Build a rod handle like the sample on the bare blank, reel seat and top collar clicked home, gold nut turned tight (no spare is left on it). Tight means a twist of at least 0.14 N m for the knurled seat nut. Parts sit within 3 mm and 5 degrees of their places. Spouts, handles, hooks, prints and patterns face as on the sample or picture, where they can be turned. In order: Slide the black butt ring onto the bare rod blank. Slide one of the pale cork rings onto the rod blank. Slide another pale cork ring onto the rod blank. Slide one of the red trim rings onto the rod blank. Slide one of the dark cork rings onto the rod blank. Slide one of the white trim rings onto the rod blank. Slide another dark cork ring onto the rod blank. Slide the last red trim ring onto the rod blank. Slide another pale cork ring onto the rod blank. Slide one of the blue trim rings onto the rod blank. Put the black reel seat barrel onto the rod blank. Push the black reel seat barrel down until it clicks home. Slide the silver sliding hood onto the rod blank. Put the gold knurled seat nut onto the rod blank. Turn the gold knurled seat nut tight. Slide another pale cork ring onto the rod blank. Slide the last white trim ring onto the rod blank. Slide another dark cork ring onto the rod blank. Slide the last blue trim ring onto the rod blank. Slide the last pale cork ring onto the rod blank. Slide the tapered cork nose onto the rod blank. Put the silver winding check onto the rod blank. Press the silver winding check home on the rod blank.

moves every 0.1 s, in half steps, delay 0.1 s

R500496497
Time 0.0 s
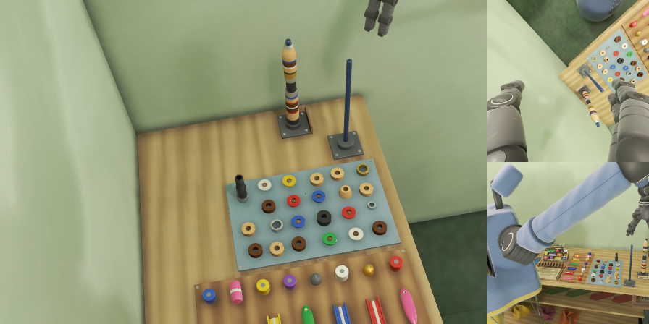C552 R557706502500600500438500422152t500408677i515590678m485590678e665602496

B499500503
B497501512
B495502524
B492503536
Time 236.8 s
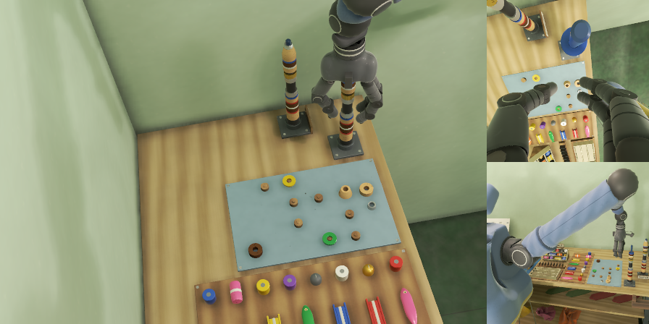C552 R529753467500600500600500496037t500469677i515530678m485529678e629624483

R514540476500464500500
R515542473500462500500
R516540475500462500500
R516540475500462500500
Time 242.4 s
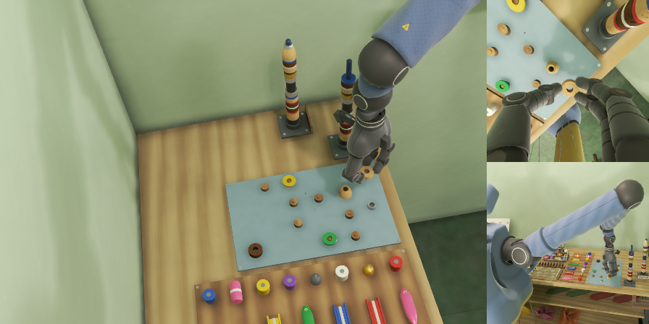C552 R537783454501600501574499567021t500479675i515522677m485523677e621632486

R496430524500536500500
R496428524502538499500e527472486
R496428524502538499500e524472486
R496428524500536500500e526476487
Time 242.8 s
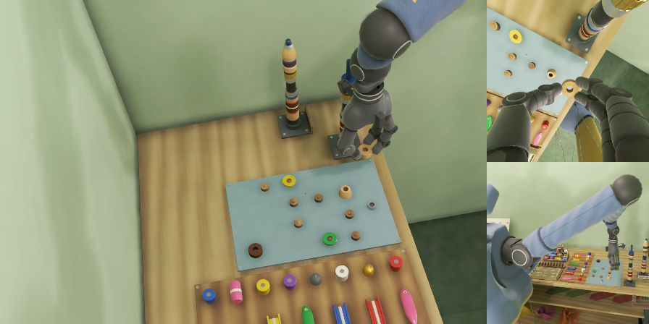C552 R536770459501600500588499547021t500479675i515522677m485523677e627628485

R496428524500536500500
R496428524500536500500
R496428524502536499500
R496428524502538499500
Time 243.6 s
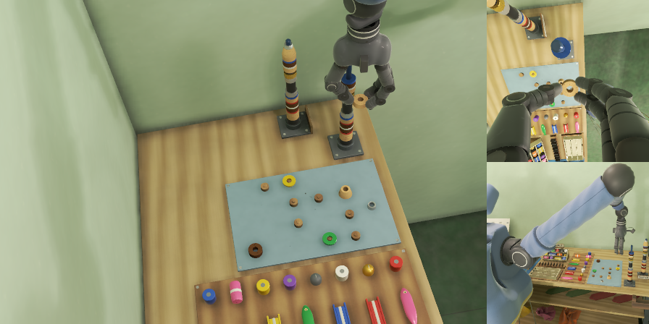C552 R534738471500600500599500490021t500479675i515522677m485523677e639616478

R497434528502536499500
R495444532500538500500
R492456539500538500500
R493474543501534502500
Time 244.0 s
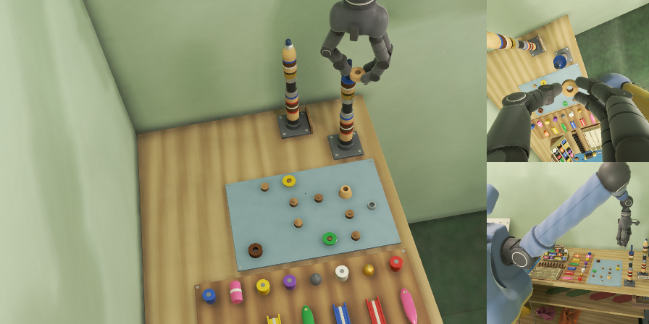C552 R532726477500600500594500466021t500479675i515522677m485523677e641613475

R492488542503530500500
R495498532502522499500
R498500520500514500500
R502500509501508502500
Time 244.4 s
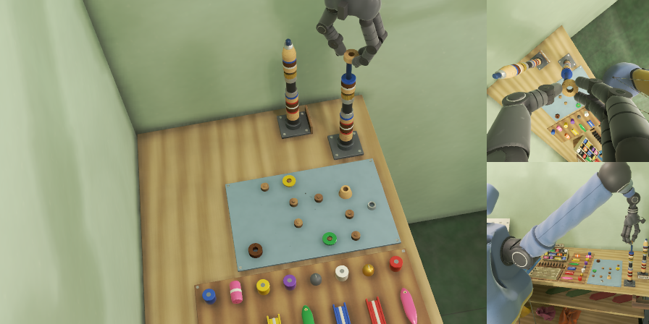C552 R530723486500600500584500446021t500479675i515522677m485523677e639614476

hold
hold
R500496497
R500498497
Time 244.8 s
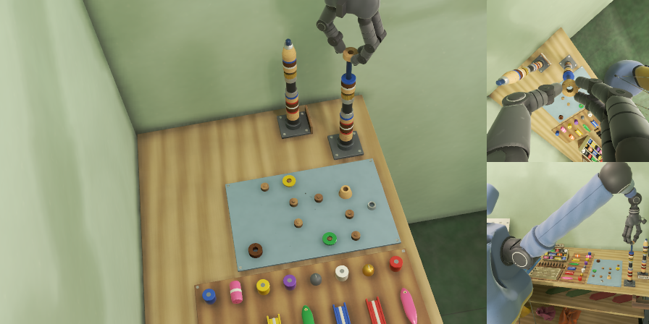C552 R530723487500600500582500443021t500479675i515522677m485523677e639615476

R500508497
R499518498
R500520500
R502520499
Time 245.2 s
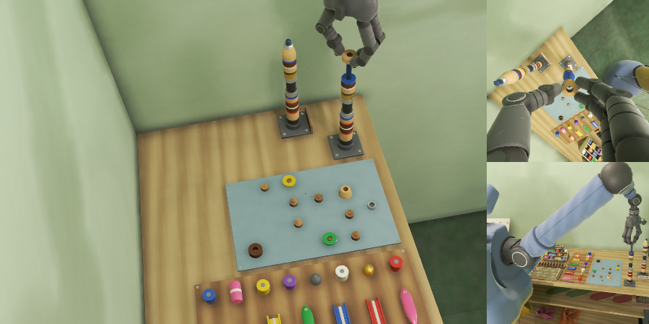C552 R530726487500600500582500443021t500479675i515522677m485523677e638616477

R503528498
R503538498
R502544499
R500544497
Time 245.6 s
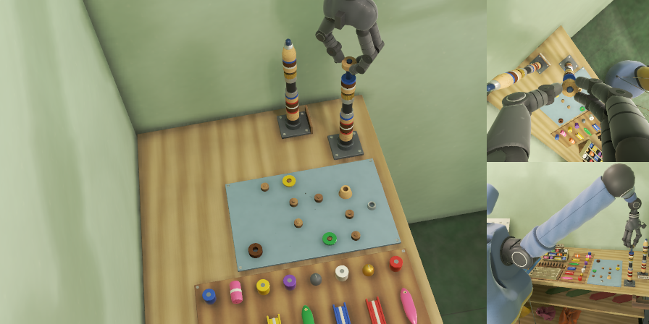C552 R530732488500600500582500443021t500479675i515522677m485523677e637619480

R502538496
R502530496t500508498i500493498m500493498
R502518496t500503499i500497499m500497499
Rt500499500i500501500m500501500
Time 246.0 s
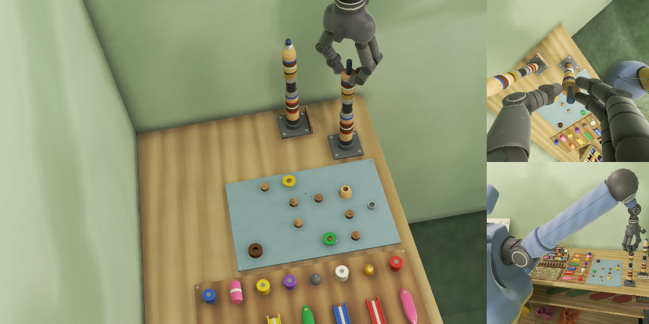C552 R530740488500600500582500443021t500479675i515522677m485523677e636623483

Rt500498500i500502500m500502500
Rt500497500i500504500m500504500
Rt500496500i500504500m500504500
hold
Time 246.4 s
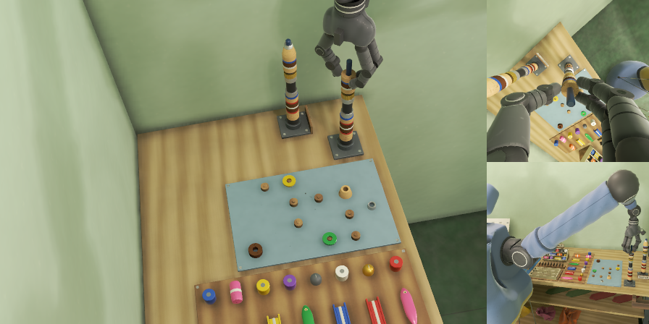C552 R530741487500600500582500443026t500476675i515525677m485525677e636624483

Ri500502500
Rt500497500i500502500m500501500
Rt500497501m500501501
Rt500497501i500501501m500502501
hold
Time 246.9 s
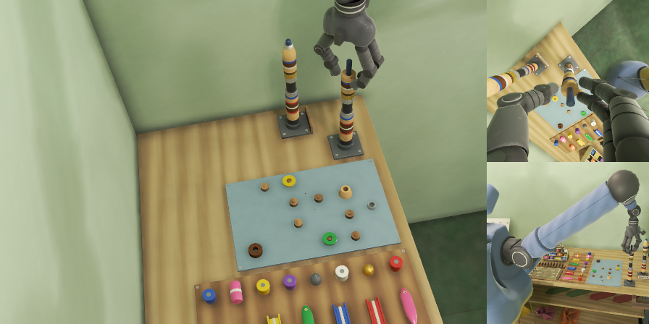C552 R530741487500600500582500443036t500470676i515529678m485529678e636624483

hold
R500476497
R497462490t500499500
R482472461
R467500435t500503500i500496500m500496500
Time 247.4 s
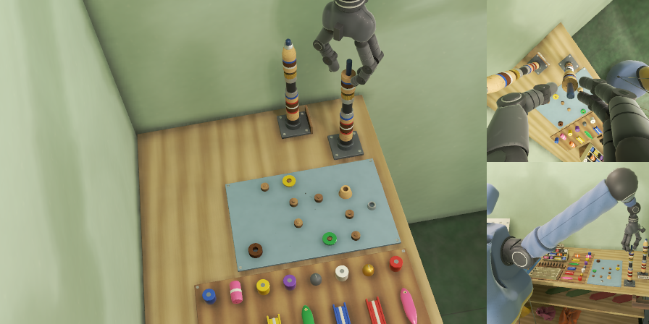C552 R529737486500600500582500443037t500470676i515529678m485529678e637622482

R469538425i500497499m500497499
R484566428499500498500t500502500i500497500m500497500
R499582437t500503499i500496499m500497499
R507588444t500508497i500492498m500493498
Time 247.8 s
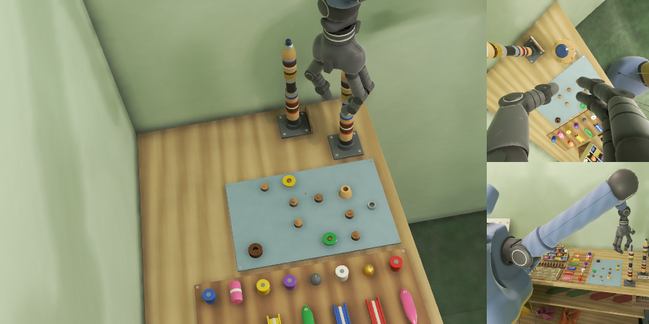C552 R523749469501600500582499443031t500472676i515526678m485526678e626626483

R509590447t500503500i500498500m500498500
R508592445t500498501i500502501m500501501
R508592445497500500500e458546518
R508590448t500497501
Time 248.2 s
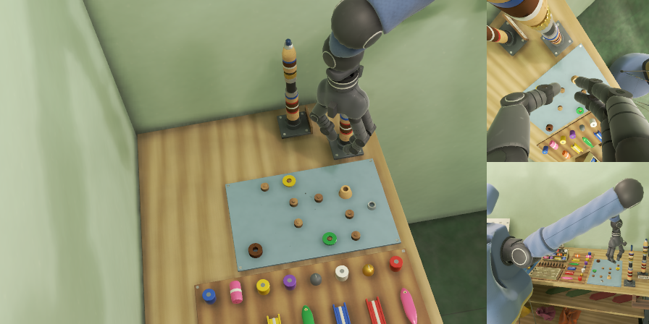C552 R524767459501600500582499443026t500475676i515523678m485524678e620633486

R508584455
R507578467m500501500
R505558481
R503536490
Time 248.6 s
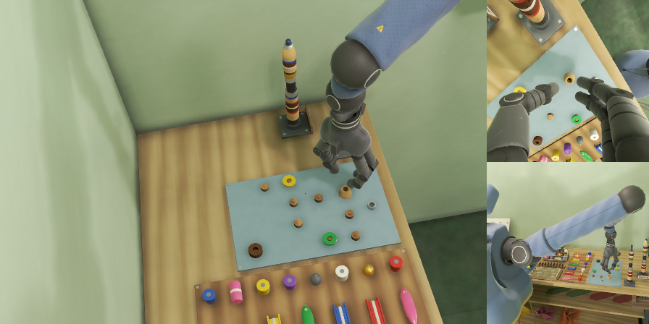C552 R526786451502600499582498443030t500473676i515525678m485525678e611641488

R502516496
hold
hold
R503496498
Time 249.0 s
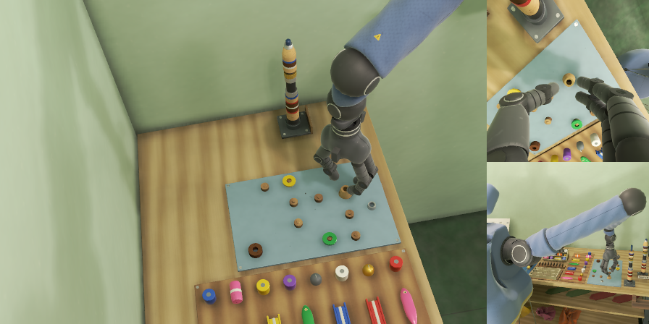C552 R525789451501600499582498443030t500473676i515525678m485526678e609644489

hold
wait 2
R502512499
R503526498
R504532499
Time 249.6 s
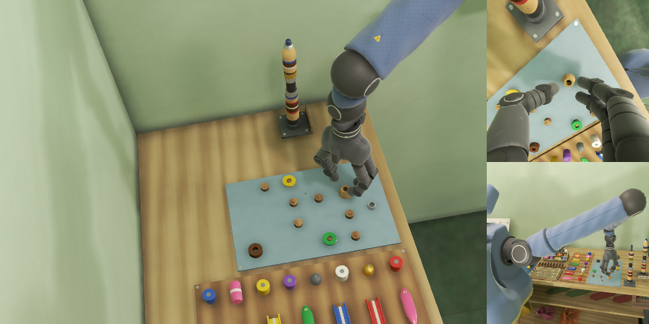C552 R526791451501600499582498443030t500473676i515525678m485526678e608645490

R502530499
R502526499
R502520499
R502510499
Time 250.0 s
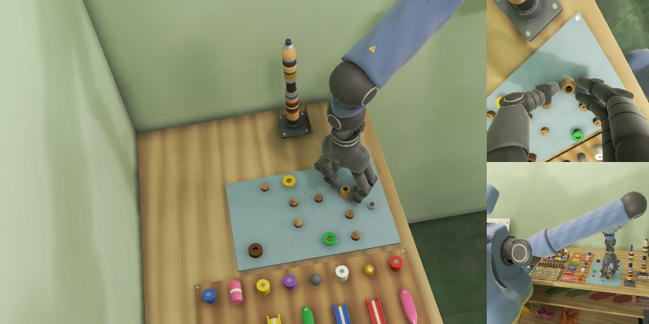C552 R526798451502600499582498443030t500473676i515525678m485526678e605649490

hold
hold
Rt500503500i500495500m500496500
Rt500510500m500490500
Ri500494500m500495500
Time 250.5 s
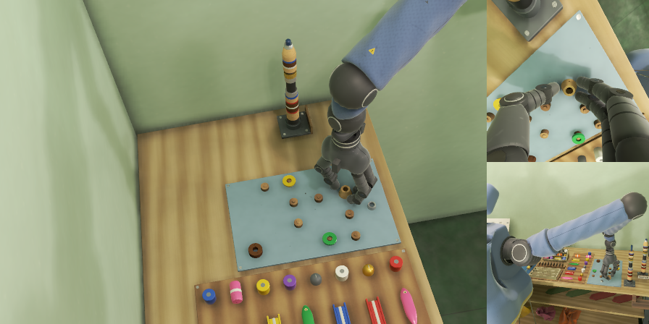C552 R526799451501600499582499443024t500476676i515522678m485522678e605649491

Rt500504500i500494500m500495500
Ri500499500m500499500
R503500498t500502499i500497499m500496499
Rt500506498i500496498m500494498
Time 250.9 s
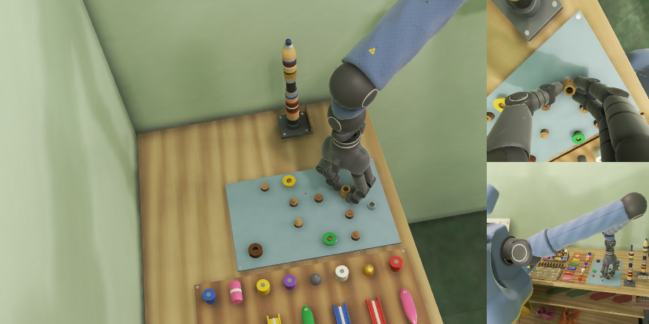C552 R526799451501600499582499443017t500480677i515519679m485519678e605649491

hold
Rt500507497i500495498
Rt500507498
R503498498i500496499
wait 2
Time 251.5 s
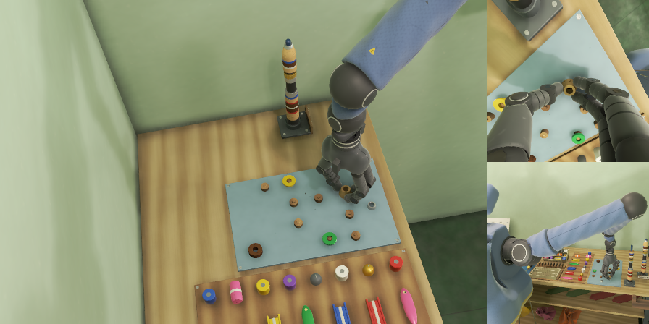C552 R526799451501600499582499443015t500481676i515518678m485518678e605650491

R503496498
R502494499
R502492499
R500490497
R500486497
R502482499
